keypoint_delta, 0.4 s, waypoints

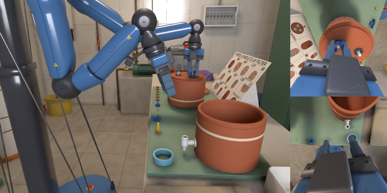R 76 196 627, 35 94 1, 13 -4 -99, 62. L 243 228 1008, 0 100 0, -95 0 32, 25. Base. Camera 1223, 0 33 94, 100 1 0

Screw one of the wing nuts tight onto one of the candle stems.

R500500500 L499500500528501522469501477 B500500500
